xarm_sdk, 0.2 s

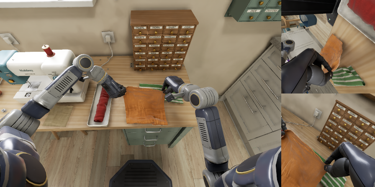R 479 -118 394, 22 25 -94, 94 21 28, 0, tips 12 42 124, 17 51 126, 7 45 63, -11 43 56, -22 42 51. L 496 88 376, 51 -60 -62, 85 26 45, 0, tips 15 -40 123, 17 -54 124, 6 -45 63, -10 -43 56, -22 -42 51. Base. Head 0 55. Camera 105 0 904, 57 0 -82, 0 -100 0
right.set_servo_cartesian([478.8, -117.6, 394.1, 163.6, -11.0, 105.9])
right.set_gripper_position(0)
right.move_thumb(11.9, 41.7, 123.9)
right.move_index(16.9, 51.5, 125.7)
right.move_middle(6.6, 44.7, 62.8)
right.move_ring(-10.5, 43.2, 55.7)
right.move_little(-22.0, 41.9, 50.9)
left.set_servo_cartesian([495.6, 87.5, 375.9, 143.7, 40.1, 81.4])
left.set_gripper_position(0)
left.move_thumb(15.1, -40.1, 122.7)
left.move_index(16.6, -53.7, 123.8)
left.move_middle(6.4, -44.7, 63.1)
left.move_ring(-10.1, -42.7, 55.8)
left.move_little(-21.9, -42.0, 50.8)
base.move(0.0, 0.0, 0.0)
head.move(0.0, 55.1)

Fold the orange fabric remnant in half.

right.set_servo_cartesian([490.7, -117.8, 383.2, 160.5, -8.9, 104.4])
right.move_thumb(16.8, 58.8, 116.8)
right.move_index(19.5, 33.0, 117.8)
right.move_middle(6.5, 44.5, 62.6)
right.move_ring(-10.8, 43.6, 55.5)
right.move_little(-21.5, 41.8, 50.9)
left.set_servo_cartesian([506.2, 87.8, 365.9, 143.6, 40.0, 81.4])
left.move_thumb(16.3, -52.0, 118.1)
left.move_index(18.6, -42.0, 118.9)
left.move_middle(6.4, -44.7, 62.9)
left.move_ring(-10.5, -42.4, 56.0)
left.move_little(-21.6, -42.0, 50.9)
base.move(-0.1, 0.1, 0.0)
